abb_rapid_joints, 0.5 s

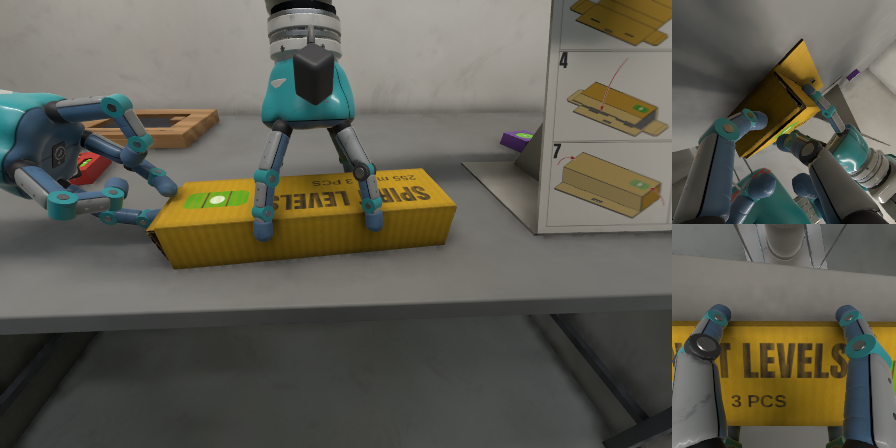R joints 88 41 -87 103 -76 75 -137, 381 -95 34, -24 6 -97, 83 53 -18, 125, tips 0 -68 125, 67 0 125, 0 70 124, -70 0 124. L joints 52 45 -54 98 -63 55 27, 418 41 62, -21 -85 -49, 97 -23 -1, 6, tips 0 0 123, 30 0 126, 0 -20 91, -19 0 91. Torso joints 374. Base. Head -21 36. Camera 159 -31 180, 75 -29 -59, -36 -93 0
T_ROB_R: MoveAbsJ [88.4,41.2,-87.1,102.6,-75.5,75.0,-136.8], vmax, fine, tool0;
T_ROB_R: g_MoveTo 124.5;
T_ROB_R: Set_thumb [0.0,-67.9,124.7];
T_ROB_R: Set_index [66.9,0.0,125.3];
T_ROB_R: Set_middle [0.0,70.0,124.1];
T_ROB_R: Set_ring [-69.8,0.0,124.2];
T_ROB_L: MoveAbsJ [52.3,44.9,-53.8,97.9,-62.8,55.2,26.8], vmax, fine, tool0;
T_ROB_L: g_MoveTo 6.0;
T_ROB_L: Set_thumb [0.0,-0.1,122.8];
T_ROB_L: Set_index [29.6,0.0,125.7];
T_ROB_L: Set_middle [0.0,-19.5,90.9];
T_ROB_L: Set_ring [-19.4,0.0,91.0];
Set_torso [374.0];
Set_base [0.0,0.0,0.0];
Set_head [-21.1,36.4];

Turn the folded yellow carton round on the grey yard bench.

T_ROB_R: MoveAbsJ [90.4,41.3,-88.7,107.1,-81.4,73.5,-130.9], vmax, fine, tool0;
T_ROB_R: g_MoveTo 126.0;
T_ROB_R: Set_thumb [0.0,-68.8,124.7];
T_ROB_R: Set_index [67.9,0.0,125.2];
T_ROB_R: Set_middle [0.0,71.1,124.0];
T_ROB_R: Set_ring [-69.8,0.0,124.0];
T_ROB_L: MoveAbsJ [51.6,45.7,-53.3,98.5,-62.3,55.4,26.1], vmax, fine, tool0;
T_ROB_L: g_MoveTo 6.3;
T_ROB_L: Set_thumb [0.0,0.1,123.0];
T_ROB_L: Set_index [25.6,0.0,124.7];
T_ROB_L: Set_middle [0.0,-19.6,91.4];
T_ROB_L: Set_ring [-19.8,0.0,90.8];
